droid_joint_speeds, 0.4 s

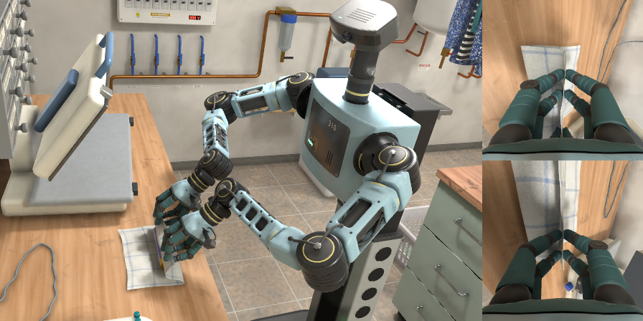R joints 62 35 -87 112 21 -78 83, 531 -85 62, 68 0 -73, 73 -1 68, 0, tips 19 -8 133, 19 7 133, -19 5 133, -19 -9 132. L joints 61 31 -86 108 21 -80 -98, 534 61 61, 68 0 -74, 74 -1 68, 0, tips 19 9 132, 19 -4 132, -19 -6 133, -19 10 132. Torso joints 740. Base. Camera 733 912 845, -34 -80 -49, -94 33 11

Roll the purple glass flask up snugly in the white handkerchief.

[0.01, -0.05, -0.01, -0.14, 0.02, 0.07, -0.04, 1.00, 0.000, 0.000, 0.000, 0.000, 0.000, 0.000, 0.000, 0.000, 0.000, 0.000, 0.000, 0.000, 0.00, -0.05, 0.00, -0.14, 0.03, 0.08, -0.05, 1.00, 0.000, 0.000, 0.000, 0.000, 0.000, 0.000, 0.000, 0.000, 0.000, 0.000, 0.000, 0.000, 0.000, 0.000, 0.000, 0.000]
